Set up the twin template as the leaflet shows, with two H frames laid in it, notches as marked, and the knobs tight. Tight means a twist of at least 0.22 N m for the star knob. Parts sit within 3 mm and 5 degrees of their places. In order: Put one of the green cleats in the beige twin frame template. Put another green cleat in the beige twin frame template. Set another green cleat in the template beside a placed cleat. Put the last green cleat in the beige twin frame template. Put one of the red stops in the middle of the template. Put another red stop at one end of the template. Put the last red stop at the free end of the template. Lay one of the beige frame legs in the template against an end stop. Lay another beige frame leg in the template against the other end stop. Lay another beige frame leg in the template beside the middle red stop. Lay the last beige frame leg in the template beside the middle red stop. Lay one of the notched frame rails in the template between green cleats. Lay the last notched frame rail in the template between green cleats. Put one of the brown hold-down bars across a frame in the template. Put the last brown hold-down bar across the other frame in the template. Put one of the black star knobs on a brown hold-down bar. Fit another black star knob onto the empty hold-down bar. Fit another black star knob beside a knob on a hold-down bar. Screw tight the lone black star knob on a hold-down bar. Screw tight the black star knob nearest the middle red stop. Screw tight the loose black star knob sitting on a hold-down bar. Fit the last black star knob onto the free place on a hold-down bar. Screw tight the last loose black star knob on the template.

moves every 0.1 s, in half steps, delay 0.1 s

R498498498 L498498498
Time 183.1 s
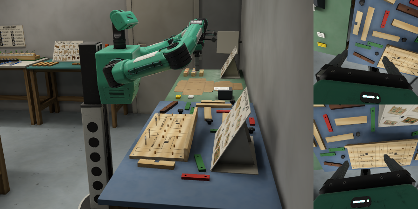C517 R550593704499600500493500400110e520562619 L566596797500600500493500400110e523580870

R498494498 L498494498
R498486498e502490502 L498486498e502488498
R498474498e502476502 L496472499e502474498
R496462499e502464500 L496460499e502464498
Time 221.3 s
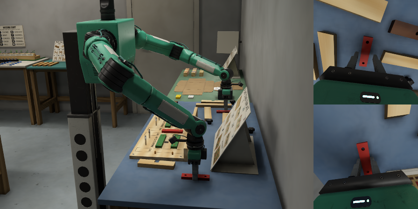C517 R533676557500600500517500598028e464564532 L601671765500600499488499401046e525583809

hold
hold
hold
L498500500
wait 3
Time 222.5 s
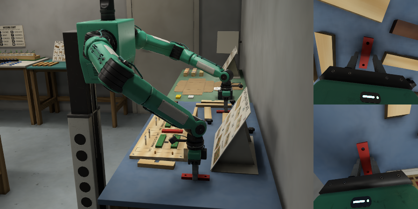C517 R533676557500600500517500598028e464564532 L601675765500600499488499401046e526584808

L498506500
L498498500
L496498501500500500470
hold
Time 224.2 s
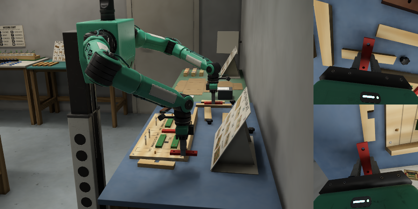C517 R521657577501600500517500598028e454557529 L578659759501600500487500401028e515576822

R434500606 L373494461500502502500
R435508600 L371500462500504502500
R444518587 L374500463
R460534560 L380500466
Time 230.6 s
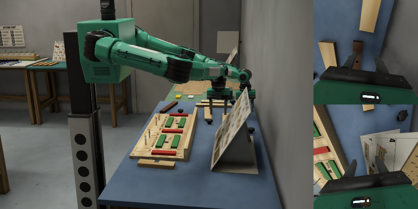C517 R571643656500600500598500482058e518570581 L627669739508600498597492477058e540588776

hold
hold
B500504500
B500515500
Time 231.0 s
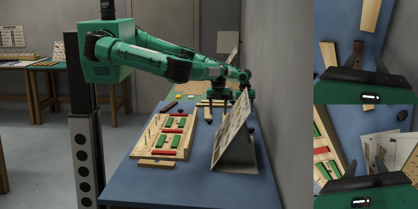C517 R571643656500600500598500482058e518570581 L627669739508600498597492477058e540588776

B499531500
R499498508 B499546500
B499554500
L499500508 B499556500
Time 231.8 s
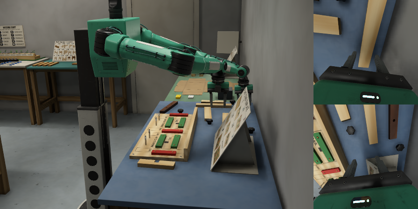C517 R577643690500600500598500482058e523570613 L633669773508600498597492477058e545588808

hold
hold
hold
hold
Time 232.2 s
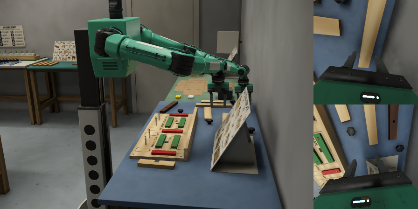C517 R576643690500600500598500482058e523570615 L632668773508600498597492477058e546588811

hold
hold
hold
hold
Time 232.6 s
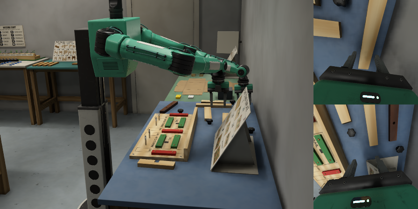C517 R577643691500600500598500482058e524570616 L633669774508600498597492477058e545588811

hold
R503508506
R510522517
R526552541
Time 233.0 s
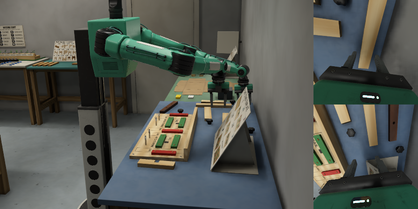C517 R577644692500600500598500482058e524570616 L632669774508600498597492477058e545588811

R541578559
R548594572
R548588570
R534566552
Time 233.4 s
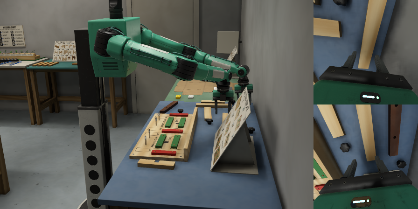C517 R586661704499600500598501482058e528578632 L633669774508600498597492477058e545588811

R516536526
R505512507
hold
hold
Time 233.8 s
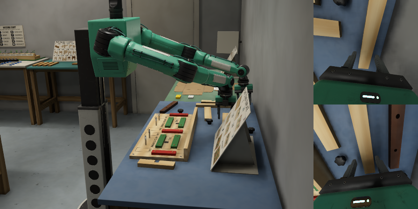C517 R590668710500600500598500482058e529584644 L633669774508600498597492477058e545588811

R498498498500502500500
hold
R498498498500500500500 L498498498
R501502494 L499508496
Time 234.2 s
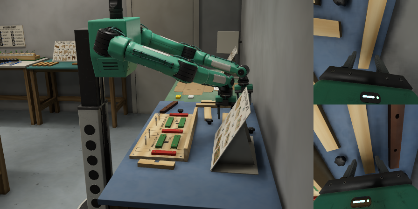C517 R590668710500600500598500482058e529584645 L633669774508600498597492477058e545588811

R503506492 L501520492502500500500
R503512494 L501530492
R499516496 L501532496
R498524498 L498520500
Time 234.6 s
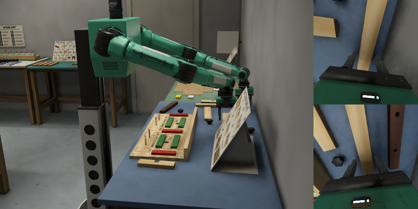C517 R591670709500600500598500482058e529585645 L634674773508600499597492477058e546590807

R498528498 L496504501
R496520501
hold
R498498498
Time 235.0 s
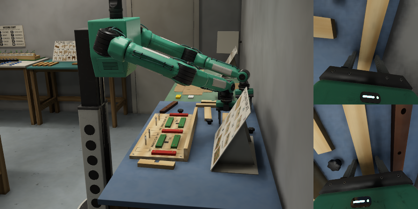C517 R591675709500600500598500482058e528588647 L634676773508600499597492477058e546591805

R497496496500500500470 L498496498500500500470
hold
R498498498 L496496499
hold
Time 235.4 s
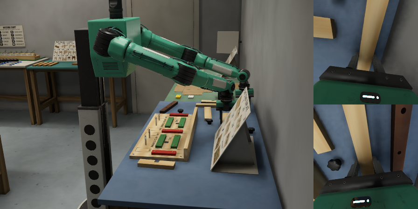C517 R591675709500600500598500482041e528588647 L634676773508600499597492477042e546591805

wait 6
R498496498
R498492500
R498482500
R496472499 L496494501
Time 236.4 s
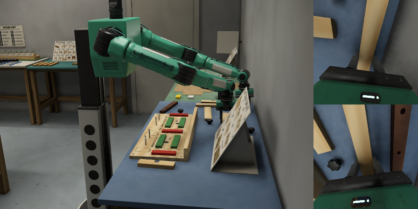C517 R591675709500600500598500482041e528588648 L634676773508600499597492477042e546591805

R497464496 L496492501
R498456498 L496486499
R498452498 L492474497500502500500
R494454497502496500500 L485462496500504500500
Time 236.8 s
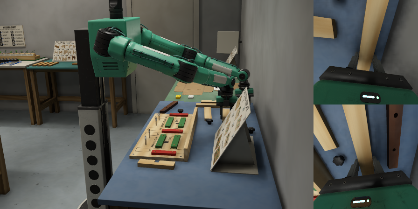C517 R591667709500600500598500482041e529584645 L634675773508600499597492477042e546591806

R482454486500482500500 L460454489502512500500
R468454474500464500500 L428448480502522500500
R445458455500434500500 L397446474502532502500e474482585
R425464440500410500500 L380448468500538502500
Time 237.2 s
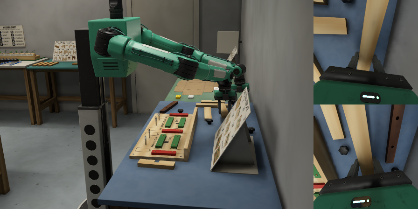C517 R587658705500600500600500501041e529579638 L624665770508600499594492466042e543589818

R413476429500396502500 L372452464501542504500
R411486424500390502500e467474406 L367458462501544504500
R411494426500390502500e463472412 L370470464501544504500
R411496428500390500500 L370484466500544502500
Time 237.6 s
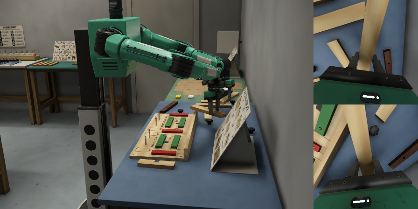C517 R569654691500600500571500570041e523573617 L598656763506600497579493439042e536585834

R411500428498390500500 L370494466500542502500e482500527
R409500424498388500500 L368498466500542502500e485500520
R411498426498390502500 L372498464500542502500e488504512
R411500426500390502500 L372500464500544502500e491510505
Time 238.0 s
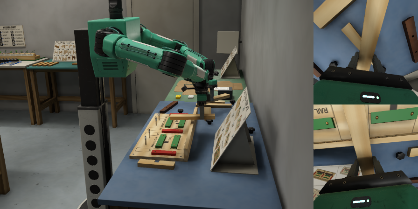C517 R551653676501600500499500600041e513567599 L571655756504600495557494418042e531585842

R409500426500388502500 L370500464500544502500e494512501
R409500428498390502500 L370500466500542500500e495516497
R411498430498390500500 L372498465500542500500e500518488
R411500428498390500500 L372500465498542502500e503522481
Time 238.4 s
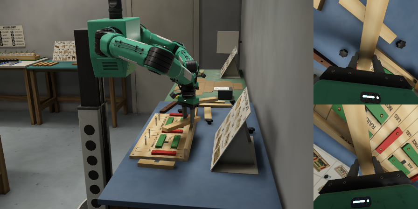C517 R532654660500600500427500568041e500561584 L544655748503600494529494404042e529587843

R411498426498388500500 L372500465498544502500e506528473
R411498428498390502500e407482444 L374500467500542500500e509532464
R409498428498390502500e391498445 L383504470498538498500e508534458
R409500426498388500500e371506447 L395508472498534500500
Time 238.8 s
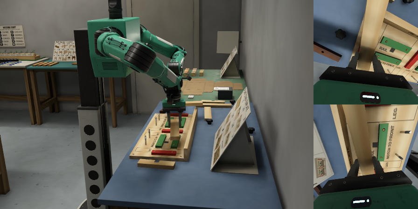C517 R514654645500600501400500494041e482555571 L518655741500600493498493400042e530593838

R409500428498388500500 L429514482498524500500
R409500428498390500500 L460522489500514500500
R414504433498392500500e360502479 L484528498
R418510437496398501500e359510490 L494530501
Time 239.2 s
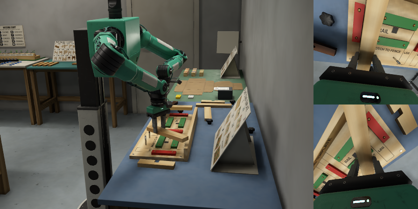C517 R495654630501600501435501424041e454555562 L505659737499600492483492402042e530599831

R434514449496420501500e397504498 L498528502
R457518466498446500500 L500522502
R482522484498472500500 L501514504
R493524495
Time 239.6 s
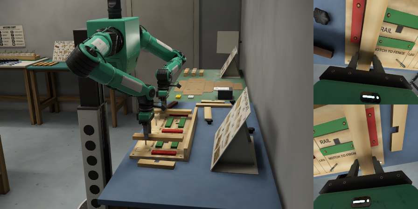C517 R483658620500600501481501402041e431555560 L504664737499600493483493402042e529601831

R498524502 L500502502
R498522502500500500500
R498516502
R498512502
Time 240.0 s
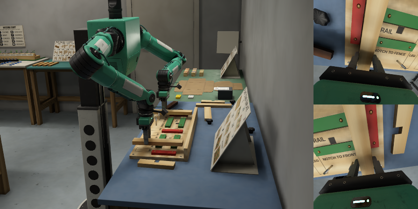C517 R483663620499600500483500401041e433556560 L505665737499600493483492402042e529602831

R498506502
R498502502
hold
hold
hold
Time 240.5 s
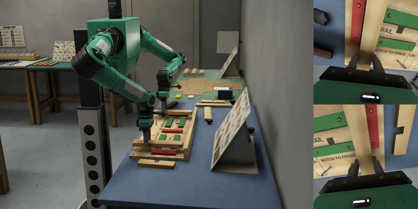C517 R483665620500600500483500401041e435557560 L505665737499600493483492402042e529602831

hold
hold
R499496506 L501500504
hold
L499500504
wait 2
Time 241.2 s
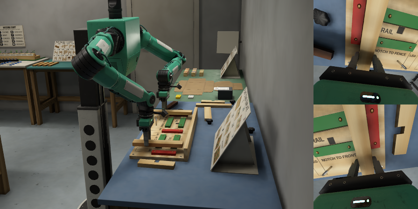C517 R483665620500600500483500401041e435557560 L505665738499600493483492402042e528602831

hold
R502502502 L502502502
R504504501 L506504499
R506506501 L506508499
R506508501 L504508499
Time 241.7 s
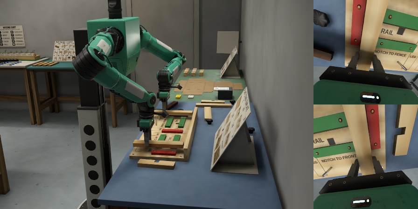C517 R484666620500600500483500401041e436558560 L506666737499600493483492402042e528602831

R504508501 L504508499
R502508502 L504508499
R502508502 L502510502
R502508500 L501510504
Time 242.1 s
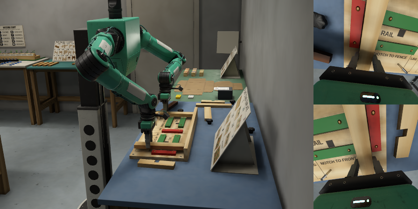C517 R485668620500600500483500401041e439559561 L507669737499600493483493402042e528602831

R502508500 L503508504
R500508500e502510502 L503508504
R500508500 L501508504
R500506500500502500514 L500508502500500500515
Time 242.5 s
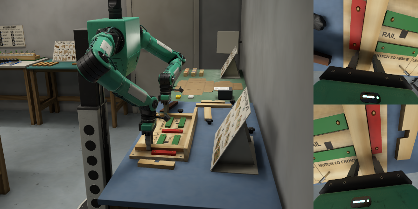C517 R486670620499600500483500401041e440560561 L507671737499600493483492402042e528603831

R500502500500500498511 L500504502500500500510
hold
hold
hold
